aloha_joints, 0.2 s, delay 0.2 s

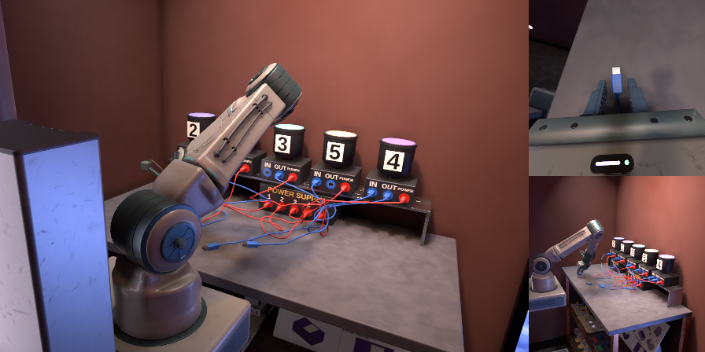R joints 17 54 59 120 -23 22 -63, 391 328 28, -20 54 -82, 94 35 0, 30. Torso joints 511. Base. Camera -385 -375 502, 88 37 -30, 41 -91 6
[0.293, 0.938, 1.026, 2.102, -0.409, 0.382, -1.104, 0.27, 0.511, 0.000, 0.000, 0.000]

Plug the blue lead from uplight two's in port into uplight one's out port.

[0.273, 0.955, 0.996, 2.103, -0.422, 0.354, -1.103, 0.27, 0.511, 0.000, 0.000, 0.000]
